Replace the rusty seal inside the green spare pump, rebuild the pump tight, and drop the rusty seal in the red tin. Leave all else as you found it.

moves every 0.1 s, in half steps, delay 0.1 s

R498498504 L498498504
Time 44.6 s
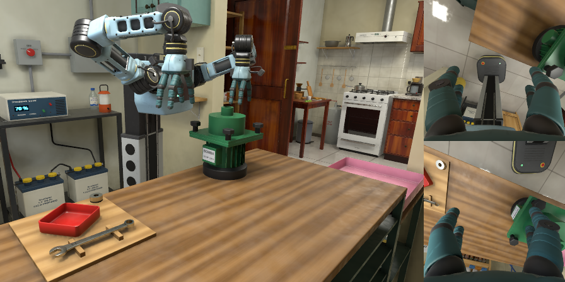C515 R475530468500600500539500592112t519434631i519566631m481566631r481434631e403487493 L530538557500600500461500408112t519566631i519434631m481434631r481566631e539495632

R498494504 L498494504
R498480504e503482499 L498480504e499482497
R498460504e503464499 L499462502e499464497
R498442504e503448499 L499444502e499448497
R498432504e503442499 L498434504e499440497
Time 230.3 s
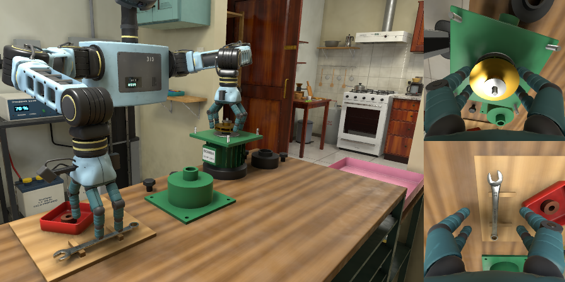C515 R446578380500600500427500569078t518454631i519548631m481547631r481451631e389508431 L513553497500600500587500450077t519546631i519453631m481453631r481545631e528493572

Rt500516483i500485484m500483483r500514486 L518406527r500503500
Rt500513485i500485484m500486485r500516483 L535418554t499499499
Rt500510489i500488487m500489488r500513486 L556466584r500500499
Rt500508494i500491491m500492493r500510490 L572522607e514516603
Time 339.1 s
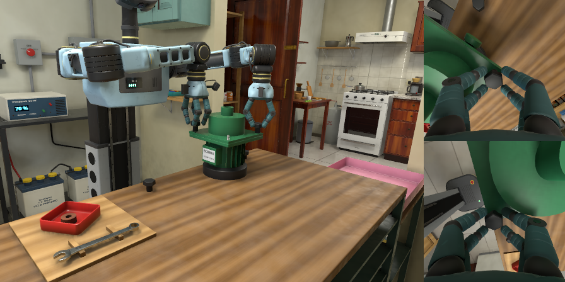C515 R487550497500600500557500418022t519481631i519519631m481519631r481481631e430504447 L540550498500600500599500485022t519519631i519481631m481480631r481519631e528494573

hold
R497500500500498500500t500504500i500496500m500495500r500505500 L497498500500494500500t500494500i500504500m500505500r500496500
L498498501500486500500
Rt500504500i500496500r500505500 L497498503500482500500i500504500r500496500
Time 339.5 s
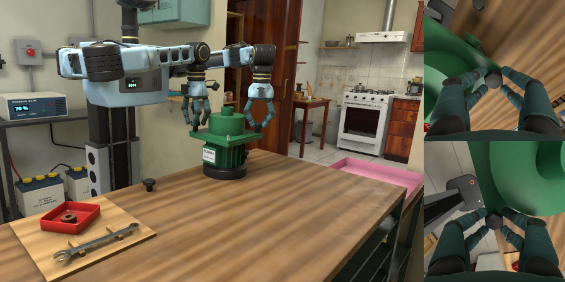C515 R487550497500600501557500418019t519483631i519518631m481517631r481483631e430504447 L540550497500600500599500486018t519517631i519482631m481482631r481518631e528494573

R498498501500502500500t500504500i500496500m500495500r500505500 Lt500494499i500504500m500505500r500496500
R498498501500528500500t500504500i500496500m500495500r500505500 L496498501500518500500t500494500i500504500m500505500r500496500
R498498501500562500500t500504500i500496500r500505500 L497500500500556500500i500504500m500505500r500496500
R498500501500602500500t500504500i500496500m500498500r500506499 L497500500500600500500t500495500i500504500m500505500r500496500e499500496
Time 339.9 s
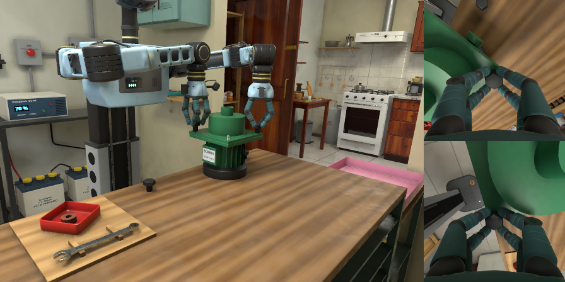C515 R487550497500600501552500415010t519488631i519513631m481512631r481487631e430504447 L540550497500600500599500487007t519510631i519487631m481486631r481513631e528494573

R498500501500632500500t500502501i500496501m500501500r500506500 L498500501500632500500t500495499i500504500m500506499r500496500
R498500501500650500500t500499500i500495500r500506499 L498500501499652498500i500499500m500506499r500501500
R500500500500658500500i500495500r500507500 L498502501499660498500t499496500i500499500m500506500r500501500
R500500500500662500500i500493499r500506499 L498500501499662498500m500507500
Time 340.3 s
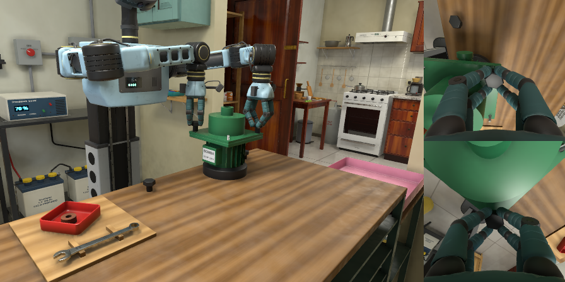C515 R487550497500600500487500401007t519488631i519511632m481513632r481490632e430503447 L540550497500600500569500428004t520507631i519487631m481489632r481513631e528494573

R500502500500662500500t500505498i500492496m500493497r500508496 L498500501500664500500t499496498i500507498m500507497r500493498
R500502500500662500500t500513495i500481490m500481492r500520489 L498502501500664500500t499488493i500519492m500518490r500481492
R500502500500662500500t500520491i500471482m500471484r500530481 L500502500500664500500t499481488i500528484m500528481r500471484
R499500498500662500500t500520490i500468480m500470483r500532479 L500500500500664500500t499479487i500530481m500531479r500470481
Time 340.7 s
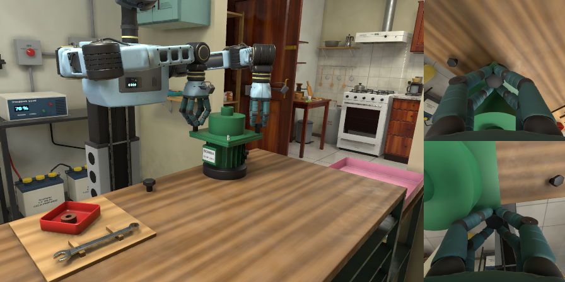C515 R487550497500600500416500446002t519491630i519509631m481510630r481492631e430503447 L540550497500600500489500401000t520506631i519490631m481492631r481510631e528496573

R500500500501662502500i500469480r500529480 L500500500500664500500i500528482m500529481r500471482
R499500498501662502500m500473483 L500498500499664498500t498483490m500527482e499498498
R498500501501662502500e501492502 L498498501499664498500i500527483
R498500501500662500500i500471481 L498498501499664498500
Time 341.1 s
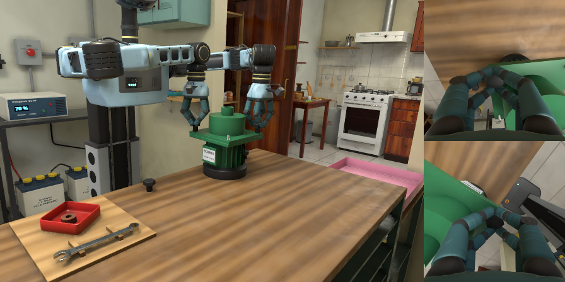C515 R487550497500600500404500529000t520493630i519508631m481509630r481494631e430502447 L540550497500600500416500445000t520503629i519491630m481494630r481509630e528497573

R498500501500660500500 L498500501499664498500
R498500501500646500500 L498498501500664500500
R498500501502624499500 L498498501500660500500
R498500501502584499500 L498498501500646500500
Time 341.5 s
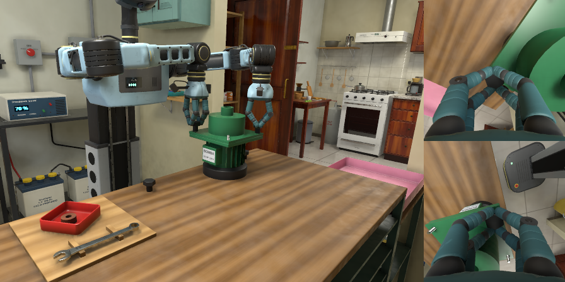C515 R487550497500600500457500590000t520493630i519508631m481508630r481495630e430501447 L540550497500600500404500530000t520503629i519491630m481494630r481509630e529497573

Rr500528482 L498498501500626500500
R498498501500520500500 L498498501500586500500
Rt498512494i500478487m500481489r500521488
Rt498513493i500476486m500479488r500523486
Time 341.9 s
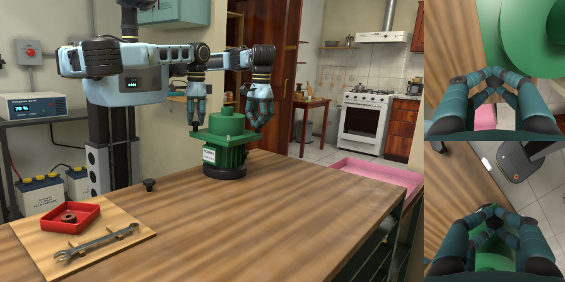C515 R487550497500600500484500599000t520493630i519508631m481508630r481494631e429501447 L540550497500600500441500580000t520503629i519491630m481495630r481509630e529498573

Rt499515492i501473484m501476486r501525484
Rt499517490i501470480m501473483r501528481
Rr501528482
Ri501471481
Rm501473483r501527482
hold
hold
R500498503
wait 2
Rt499513493i501477487m501479488r501522487 Lt499484491m500526483r500473483
R500494503t500505498i500492497m500493497r500508497 L498496501t499493495i500518490m500516490r500482490
R498476501500494500500t500499500i500501500m500501500r500499500 L498476501500496500500t499511500i500498498m500495498r500502498
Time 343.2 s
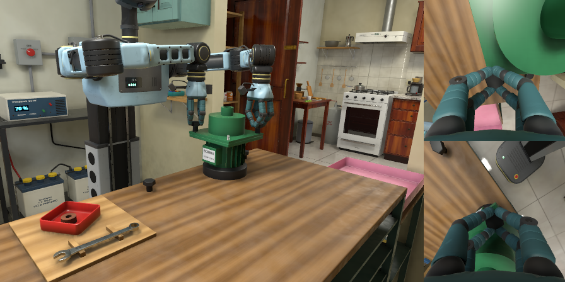C515 R487550497500600500484500599000t520493629i519508631m481508630r481494631e430501447 L540550497500600500444500583000t520503629i519491630m481495630r481509630e529498573

R498458501500482500500t500497500i500503500m500503500r500497500 L498458501500482500500t499523502i500483501m500480501r500516501
R496456501499446498500t500495499i500504499m500505499r500495499 L498454501500446500500t499525502i500481501m500477501r500518501
R493466501499408498500t499482500i500517498m500517500r500480499 L498468504500406500500t498520502i500482502m500479502r500517501
R490486501500376500500t499484501i500517500m500516501r500481500 L501488502500374500500t499507500i500491501m500490501r500509500
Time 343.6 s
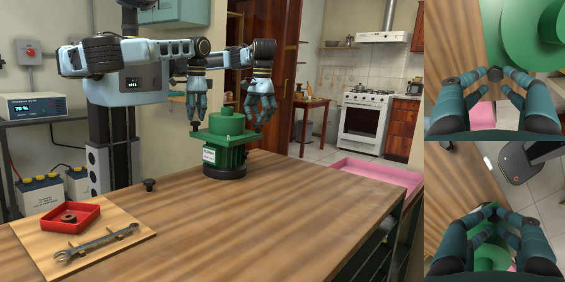C515 R487545497500600500470500595008t520488629i519512631m481512630r481490631e430499447 L540545497500600500433500574031t520525631i519477631m481478631r481523631e528496573

R492496496500360500500i500513500 L503496497500358500500i500497500m500497500r500503500
R492500496500354500500t499495501 L503500497500352500500t500498500
R490500498499352498500 L502498499499350498500r500499500e497490497
R489498499499352498500 L501498502499350498500
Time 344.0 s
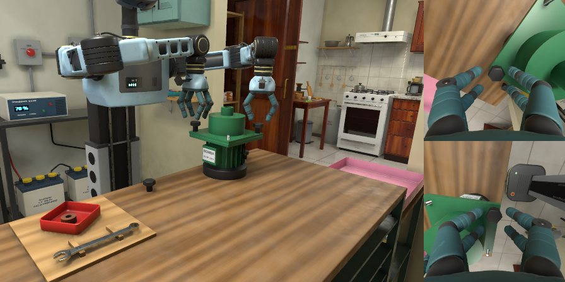C515 R486544496500600500414500551037t519474631i519527631m481526631r481473631e429499447 L541544497500600500400500508040t519528631i519472631m481472631r481528631e528496572

R489498499499352498500m500501500 L501498502499348498500
R489498499500352500500 L501498502500348500500
R490500498500352500500 L502498499500348500500
R490498498500352500500 L502498499500350500500
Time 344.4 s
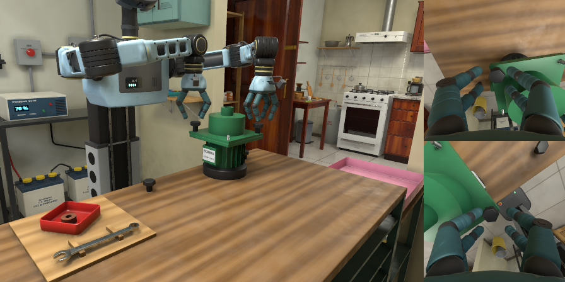C515 R485544496500600500404500474038t518473631i519527631m481527631r481473631e428501446 L542544497500600500426500433039t519528631i519472631m481472631r481528631e528494572

R490498498499352498500 L502498499500350500500
R490498498499352498500 L502498499500350500500
R490500498499352498500 L500498500500348500500e496490493
R490500498499352498500 L502498499500348500500
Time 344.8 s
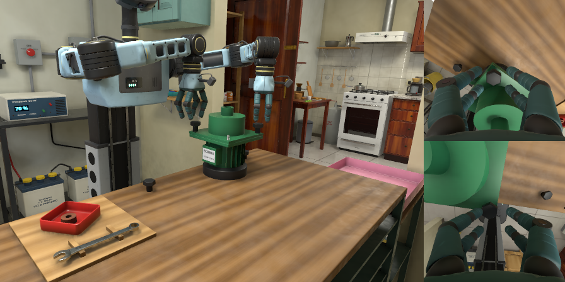C515 R484544496500600500451500413038t518473631i519527631m481527631r481473631e428502445 L543544497500600500497500400039t519528631i519472631m481472631r481528631e528494572

R490504498499360498500 L502498499500348500500
R492522499500394500500 L502498499500350500500
R494540500500434500500 L500498500500350500500
R496538501500468500500 L502498499500350500500
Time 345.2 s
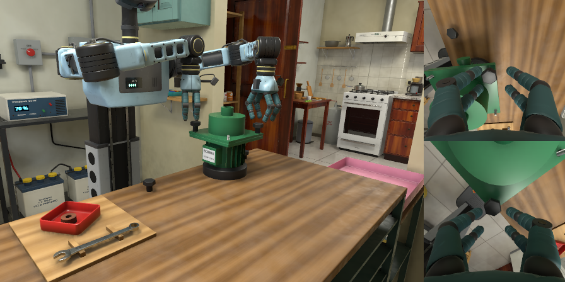C515 R483546496500600500519500402038t518473631i519527631m481527631r481473631e427503445 L543544496500600500571500429039t519528631i519472631m481472631r481528631e527492572

L502498499500348500500
L502498499500348500500
L503498500500348500500e495486491
L503498500500350500500
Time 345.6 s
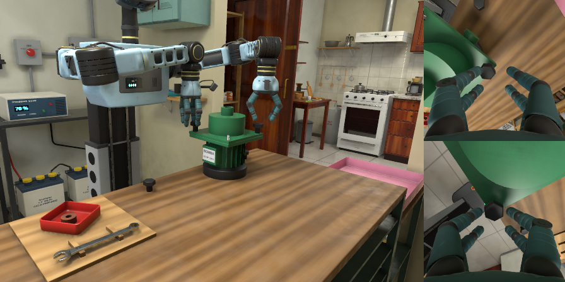C515 R483550496500600500528500404038t518473631i519527631m481527631r481473631e427506444 L544544496500600500600500503039t519528631i519472631m481472631r481528631e527491571

L503498500500350500500
L503498500500350500500
L502502499500358500500
L500522500500392500500
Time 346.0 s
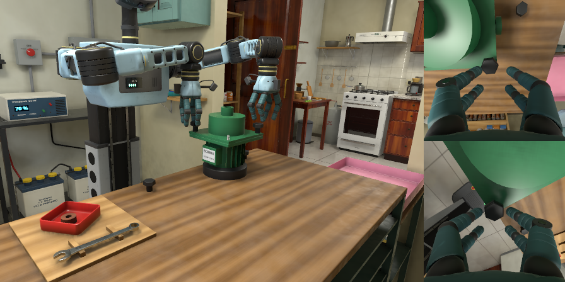C515 R483550496500600500528500404038t518473631i519527631m481527631r481473631e427506444 L545544496500600500567500574039t519528631i519472631m481472631r481528631e526489571

L498540501500430500500
L497540503
hold
hold
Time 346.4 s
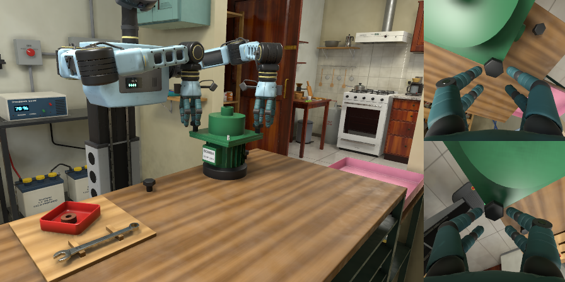C515 R483550496500600500528500404038t518473631i519527631m481527631r481473631e427506444 L545549496500600500533500594039t519528631i519472631m481472631r481528631e527490570

hold
R497500500
L497498500
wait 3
R497500500
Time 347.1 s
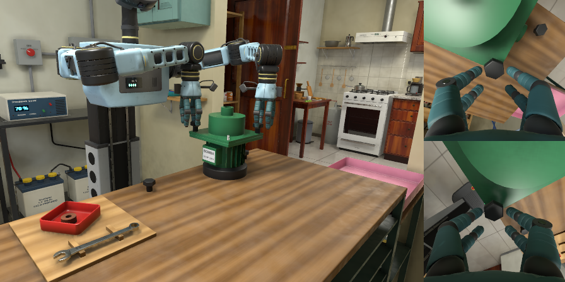C515 R483550495500600500528500404038t518473631i519527631m481527631r481473631e426506444 L545550496500600500533500594039t519528631i519472631m481472631r481528631e527491570

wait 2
R497500500500498500500t500504500i500495500m500495500r500505500 L498500501500492500500t500495500i500504500m500504500r500495500
R497500500498496501500 L498500504500484500500
R497500500498494501500t500504500m500495500 L498500504500478500500t500495500i500504500m500504500
Rt500504500i500495500m500495500r500505500 L500498506500476500500t500495500i500504500m500504500r500495500
Rt500504500i500496500m500495500r500504500 Lt500495500i500504500m500504500r500495500
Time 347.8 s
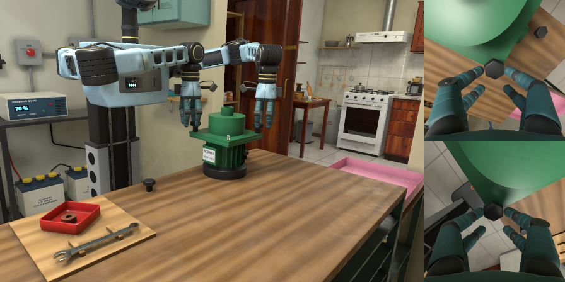C515 R483550495500600500529500404031t518477631i519523631m481523631r481477631e427506444 L545550496500600500527500596031t519523631i519475631m481476631r481524631e527491571

Rt500499500i500496500m500495500r500504500 Lt500499500i500504500m500504500
Ri500501500m500495500r500504500 Li500501500m500504500r500495500
R497498500500502500500m500495500r500504500 Li500499500m500504500r500495500
Ri500501500m500495500r500504500 L497498500500502500500m500504500
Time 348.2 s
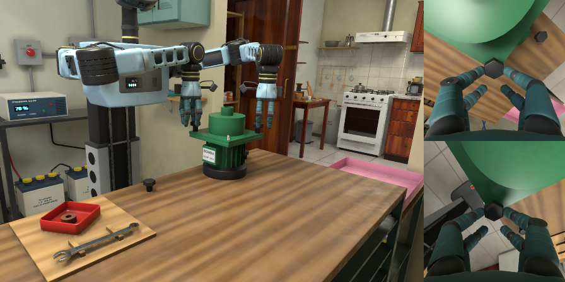C515 R483550495500600500530500405028t518477631i519521631m481518631r481481631e427506444 L545550496500600500520500598028t519522632i519478631m481480631r481519631e527491571

R498498501m500495500r500504500 Lm500504500r500495500
R498500501500502500500m500495500r500504500 Lm500504500r500495500
Rm500495500r500504500 L496498501500502500500m500504500
R497500500502502499500m500495500r500504500 Lm500501500r500495500
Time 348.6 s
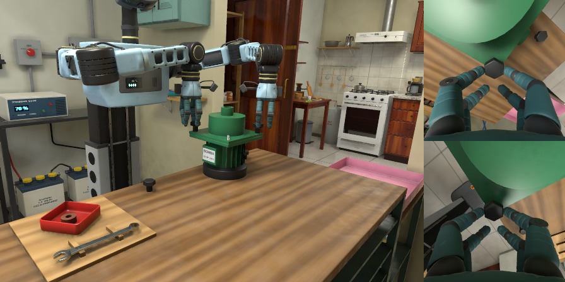C515 R483550495500600500529500404030t518476631i519522631m481512631r481486631e427506444 L545550496500600500521500598029t519522631i519477631m481484631r481513631e527491571

R496500501502508499500m500495500r500504500 L497500500500508500500m500498500r500495500
R497498505500530500500m500495500r500504500 L496500495500530500500
R495498510500554500500t500501500i500498500m500499500r500501500 L494500492499556498500r500495500
R498498513500574500500t500514496i500479492m500482490r500518491 L491498489499578498500t500493498i500509498m500508498r500492497
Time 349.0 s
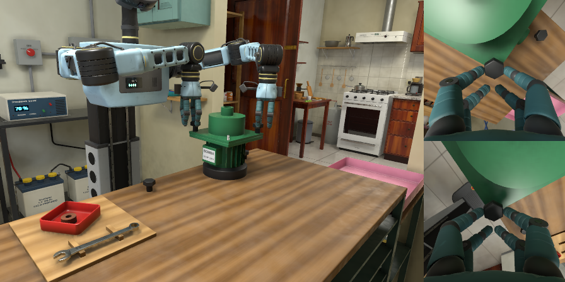C515 R483550495500600500525500403030t518476631i519522631m481507631r481490631e427506444 L545550496500600500525500597029t519522631i519477631m481484631r481508631e527491571

R499500514500584500500t500527489i500461479m500467475r500534476 L490498488500588500500t500480492i500528488m500527486r500475484
R499500514500586500500t500534481i500453466m500460461r500541463 L487498488500592500500t500469484i500543474m500541472r500464469
R502498514500588500500t501533482m500461463 L485498489500592500500t500466480i500547467m500539467r500464465
R502498514500588500500m500461463 L485498492500590500500m500539468
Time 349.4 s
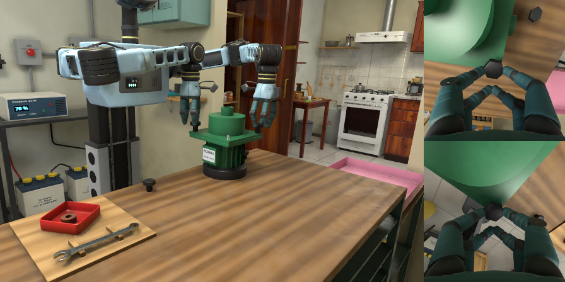C515 R483550497500600500484500401024t518479630i519519631m481503629r481494629e428506445 L544550494500600500563500577025t519520631i519479631m481491629r481501628e526492569

R503498513500588500500r500539465 L484498493500586500500t499467482r500465467
R505498512502586499500 L485498495500578500500
R506498510500582497500 L485498497500568500500
R506498508500574497500 L487498500500558500500
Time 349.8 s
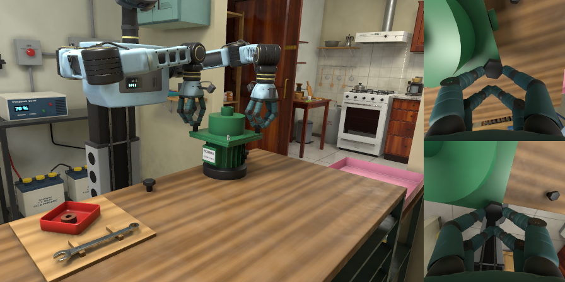C515 R483550499499600500441500419023t518480630i519519631m481503629r481494629e429505446 L543550493499600500591501542024t520519630i519479631m481491628r481500628e526493568

R506498508500564500500 L488498502502548499500
R505498506500554500500 L491498502502534499500
R504498505500544500500
R503498503500532500500
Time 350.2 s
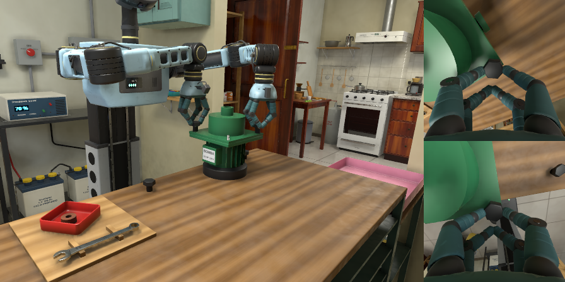C515 R484550500499600500417499444024t518480630i519519631m481503629r481494629e431505448 L541550492500600500598500517025t521519630i519478631m481491628r481500628e526493568

hold
hold
R498498501500506497500 Li501547467
Li501547467
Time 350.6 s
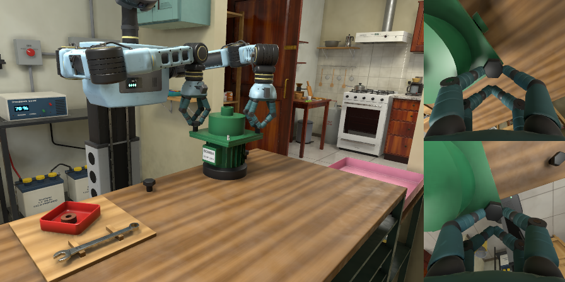C515 R485550501499600500411499455024t517480630i519519631m481503629r481494629e431505448 L541550492500600500599500514025t521520630i519478631m481491628r481500628e526493568

Li502547467
Li502547467
R498498501500502500500t501525489i499462478m500468475r500532476 L495498504500502500500t498474488i502539478m500531478r500472477
R497498500500494500500t501509497i500485495m500488493r500512494 L497498505500492500500t499491497i501515495m500512494r500489494
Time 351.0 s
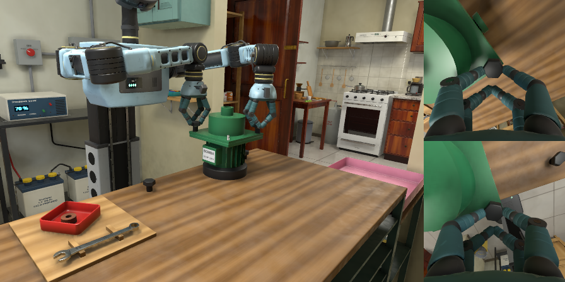C515 R485550501500600500411500455024t517480630i519519631m481503629r481494629e431505448 L541550492500600500599500514025t521520630i519478631m481491628r481500628e526493568

R497498500500484500500t500499500i500501500m500501500r500499500 L500498506500482500500t500501500i500499500m500499500r500501500
R494498500500480500500t500497500i500503500m500503500r500497500 L501498504500476500500t500503500i500497500m500497500r500503500
R494500500500480500500t500495500i500505500m500505500r500495500 L501498504500476500500t500504500i500495500m500495500r500505500
R494500500500484500500t501490501i500509500m500520501r500483501 L501500504500482500500t499509500i500490500m500487501r500521502
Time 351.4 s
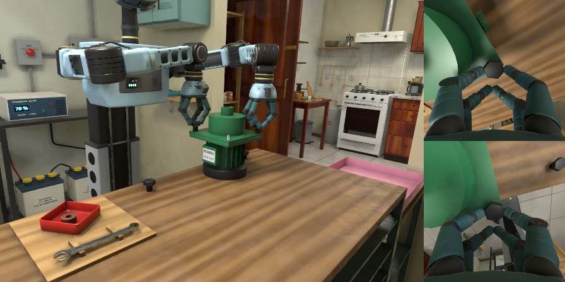C515 R485550501500600500415500448029t517477630i519522631m481506630r481491630e431505448 L541550493500600500597500524030t521523631i519476631m481488629r481503628e526493568

R497496500m500520501r500483501 L500496503t498508500m500486502r500522502
R497476500t501497501i500503500m500517501 L498474501t498502500i500497500m500488502r500519502
R495452497502494499500t501503500r500492500 L497446505500496500500i500503500r500511501e494474500
R483432480500472500500e482456489 L493418529499492498500e500460521
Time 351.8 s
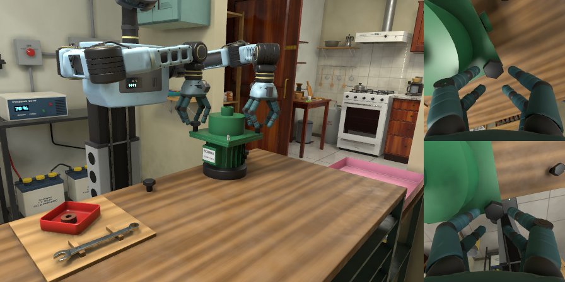C515 R485548500500600500418500443044t518469631i519529631m481525631r481475631e431505447 L542548493499600500596501529044t519529631i519469631m481475631r481523630e526493568

R471428459500444500500m500502500e462448474 L488410560500484500500m500498500e504456554
R456466433499410498500i500499500e437470457 L483450598502476499500
R446516415500384500500 L478506626500468500500
R439560400500368500500 L475556644501464502500
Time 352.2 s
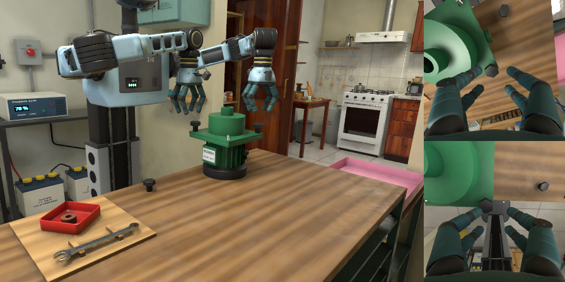C515 R480540494500600500439500421039t518473631i519528631m481527631r481473631e426498444 L541537502500600500593500538039t519528631i519472631m481473631r481527631e527487575

R436580394498360501500 L477584648501462502500
R435586393498358501500 L476604641501464502500
R433588394497356500500 L477620630501468502500
R432588395497356500500 L478636607501474502500
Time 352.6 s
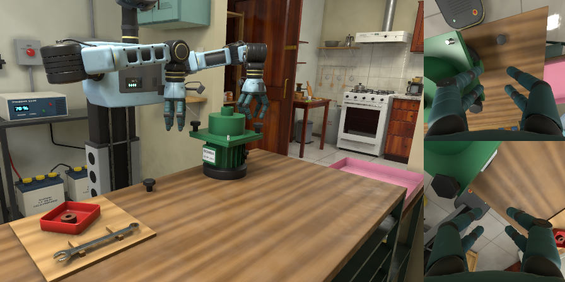C515 R471552477500600501509500400039t518473631i519528631m481527631r481473631e410505435 L538550524501600499584500555039t519528631i519472631m481473631r481527631e529491598

R432590395497356500500 L482646581501480502500
R435590395498360501500 L487632550501486502500
R439592400498368501500 L492606528e499530508
R452586425498400501500 L493566514e502514499
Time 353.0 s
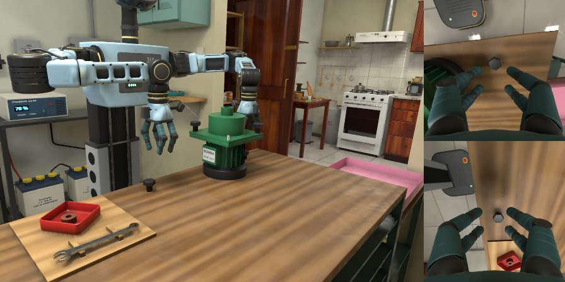C515 R461566461500600500575500434039t518473631i519528631m481527631r481473631e392511431 L535572536500600500577500564039t519528631i519472631m481473631r481527631e527500611

R468574453498436501500
R483550480498468501500
hold
hold
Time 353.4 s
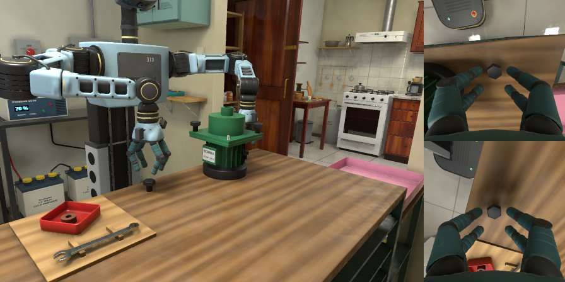C515 R456577453500600500594500465039t518473631i519528631m481527631r481473631e383514431 L535578537500600500577500564039t519528631i519472631m481473631r481527631e527502611

L500500500
hold
hold
hold
hold
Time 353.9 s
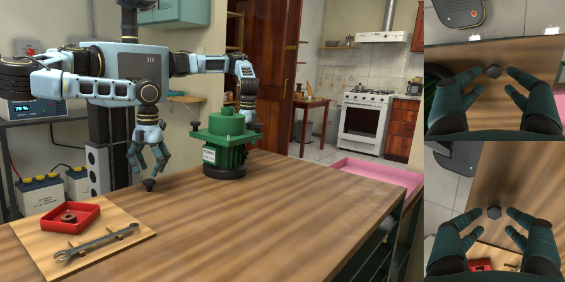C515 R456578453499600500594501466039t518473631i519528631m481527631r481473631e383515431 L535578537500600500577500564039t519528631i519472631m481473631r481527631e527502611

hold
R500498503
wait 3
R497518500499494498500t500505500i500495500m500496500r500504500 L497516503500490500500t500496500i500505500m500505500r500495500
R496536501500490497500 L497534503500480500500
R496550501i500495500m500496500 L497548503t500496500
